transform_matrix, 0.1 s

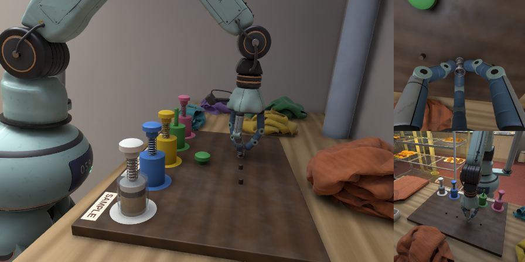R 507 -46 58, 0 0 -100, 50 87 0, 15, tips 0 -15 147, 14 8 148, -14 8 148. Base. Camera 368 -687 297, 3 95 -31, 100 -2 4
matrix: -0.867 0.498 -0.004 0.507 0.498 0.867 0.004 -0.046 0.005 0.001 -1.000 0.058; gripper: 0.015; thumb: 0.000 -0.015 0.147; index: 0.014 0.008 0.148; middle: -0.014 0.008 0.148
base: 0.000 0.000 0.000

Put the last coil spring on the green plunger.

matrix: -0.867 0.498 -0.004 0.507 0.498 0.867 0.004 -0.046 0.006 0.001 -1.000 0.057; gripper: 0.000; thumb: 0.000 -0.008 0.143; index: 0.005 0.003 0.142; middle: -0.004 0.002 0.141
